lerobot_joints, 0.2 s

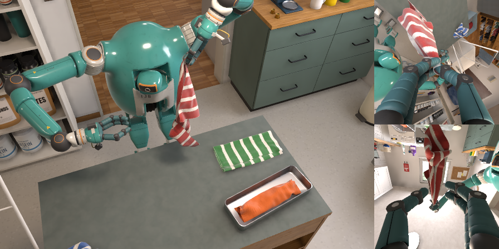R joints 75 90 -77 103 16 61 -26, 424 -185 1165, 2 100 0, -99 2 -14, 32, tips 0 -25 145, 12 24 147, -12 24 147. L joints 143 61 -91 69 -30 88 9, 425 68 1406, 9 -58 -81, 74 -51 44, 0, tips 0 4 145, 12 -1 147, -12 -4 147. Torso joints 484. Base. Camera 1264 -240 2101, -62 22 -76, 34 94 -1
{"right_j1.pos": 75.2, "right_j2.pos": 90.3, "right_j3.pos": -76.8, "right_j4.pos": 102.8, "right_j5.pos": 15.6, "right_j6.pos": 61.1, "right_j7.pos": -25.5, "right_grip.pos": 26, "right_thumb_x.pos": 0.0, "right_thumb_y.pos": -25.2, "right_thumb_z.pos": 145.4, "right_index_x.pos": 11.5, "right_index_y.pos": 24.3, "right_index_z.pos": 147.0, "right_middle_x.pos": -11.5, "right_middle_y.pos": 24.4, "right_middle_z.pos": 146.9, "left_j1.pos": 142.9, "left_j2.pos": 60.9, "left_j3.pos": -91.4, "left_j4.pos": 69.2, "left_j5.pos": -30.2, "left_j6.pos": 88.2, "left_j7.pos": 9.1, "left_grip.pos": 0, "left_thumb_x.pos": 0.0, "left_thumb_y.pos": 4.1, "left_thumb_z.pos": 145.4, "left_index_x.pos": 11.5, "left_index_y.pos": -1.0, "left_index_z.pos": 146.8, "left_middle_x.pos": -11.5, "left_middle_y.pos": -4.4, "left_middle_z.pos": 146.8, "t1.pos": 483.8, "forward.pos": 0.0, "left.pos": 0.0, "turn_left.pos": 0.0}

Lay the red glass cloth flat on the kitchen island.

{"right_j1.pos": 75.2, "right_j2.pos": 90.5, "right_j3.pos": -76.3, "right_j4.pos": 103.8, "right_j5.pos": 15.6, "right_j6.pos": 60.1, "right_j7.pos": -26.3, "right_grip.pos": 26, "right_thumb_x.pos": 0.0, "right_thumb_y.pos": -24.9, "right_thumb_z.pos": 145.4, "right_index_x.pos": 11.5, "right_index_y.pos": 24.2, "right_index_z.pos": 147.0, "right_middle_x.pos": -11.5, "right_middle_y.pos": 24.9, "right_middle_z.pos": 146.7, "left_j1.pos": 141.1, "left_j2.pos": 59.3, "left_j3.pos": -89.7, "left_j4.pos": 66.3, "left_j5.pos": -29.0, "left_j6.pos": 91.2, "left_j7.pos": 3.9, "left_grip.pos": 0, "left_thumb_x.pos": 0.0, "left_thumb_y.pos": -21.8, "left_thumb_z.pos": 129.1, "left_index_x.pos": 11.5, "left_index_y.pos": 19.8, "left_index_z.pos": 134.8, "left_middle_x.pos": -11.5, "left_middle_y.pos": 17.5, "left_middle_z.pos": 135.4, "t1.pos": 483.7, "forward.pos": 0.0, "left.pos": 0.0, "turn_left.pos": 0.0}
